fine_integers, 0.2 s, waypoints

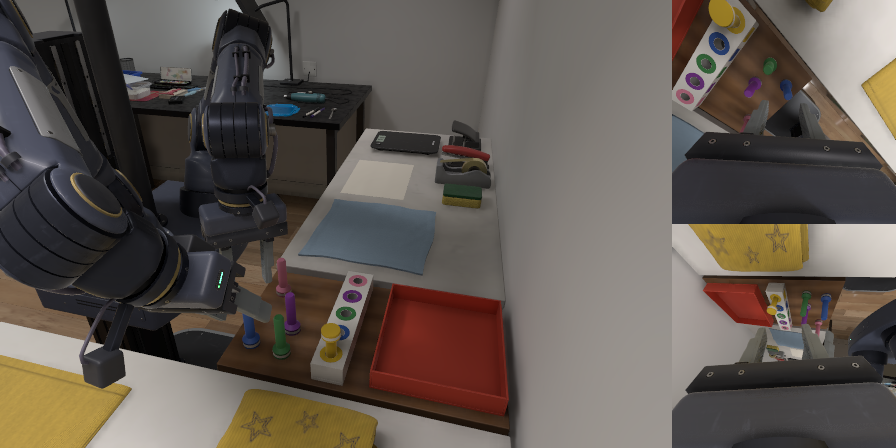R 415 -393 191, 27 57 -78, -96 9 -27, 50. L 358 -261 129, -2 -4 -100, -76 -65 4, 44. Base. Camera 623 -733 529, -23 83 -51, 97 26 -1
41474,-39326,19076,-17566,17602,2998,5029,35833,-26116,12902,28089,-12997,12,4384,0,0,0

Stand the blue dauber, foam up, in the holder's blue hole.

39594,-41886,20258,-16558,16505,3551,5029,35297,-26980,10195,28422,-13176,-13,4384,1,0,0
